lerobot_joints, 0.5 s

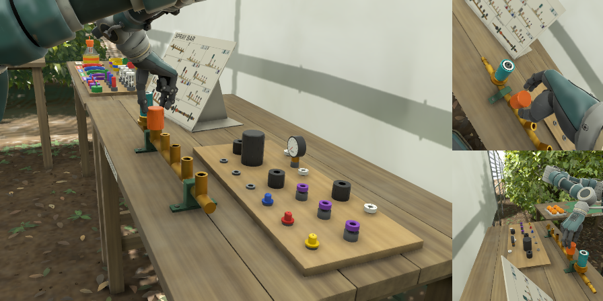R joints 112 20 -106 126 -117 69 -87, 422 90 133, -1 0 -100, 93 37 -1, 49, tips 13 15 124, 24 78 126, 7 79 126, -10 41 58, -22 41 53. Torso joints 661. Base. Camera 95 -815 369, 48 81 -34, 87 -49 4
{"j1.pos": 111.8, "j2.pos": 20.3, "j3.pos": -106.4, "j4.pos": 125.7, "j5.pos": -116.8, "j6.pos": 68.7, "j7.pos": -87.2, "grip.pos": 51, "thumb_x.pos": 13.1, "thumb_y.pos": 14.6, "thumb_z.pos": 124.4, "index_x.pos": 24.2, "index_y.pos": 78.0, "index_z.pos": 125.6, "middle_x.pos": 6.7, "middle_y.pos": 79.3, "middle_z.pos": 126.1, "ring_x.pos": -9.9, "ring_y.pos": 41.3, "ring_z.pos": 57.9, "little_x.pos": -21.8, "little_y.pos": 40.7, "little_z.pos": 52.8, "t1.pos": 660.5, "forward.pos": 0.0, "left.pos": 0.0, "turn_left.pos": 0.0}

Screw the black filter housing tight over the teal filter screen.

{"j1.pos": 114.0, "j2.pos": 30.7, "j3.pos": -106.8, "j4.pos": 120.0, "j5.pos": -111.2, "j6.pos": 66.8, "j7.pos": -98.7, "grip.pos": 74, "thumb_x.pos": 15.1, "thumb_y.pos": 3.6, "thumb_z.pos": 124.4, "index_x.pos": 24.2, "index_y.pos": 90.0, "index_z.pos": 125.6, "middle_x.pos": 6.7, "middle_y.pos": 89.7, "middle_z.pos": 125.0, "ring_x.pos": -9.9, "ring_y.pos": 40.9, "ring_z.pos": 62.7, "little_x.pos": -20.7, "little_y.pos": 38.3, "little_z.pos": 57.5, "t1.pos": 660.5, "forward.pos": 0.0, "left.pos": 0.1, "turn_left.pos": 0.0}
